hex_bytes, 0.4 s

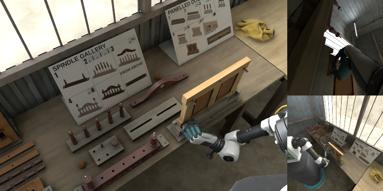R 180 961 540, -47 -22 85, -78 -35 -52, 0, tips 18 34 107, 20 52 107, 6 44 67, -10 42 59, -22 41 54. Base. Camera 1051, 0 82 58, 100 0 0

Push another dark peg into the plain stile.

800800800800800800FFF8008008007FF80C808800800800800800800800800800800800800
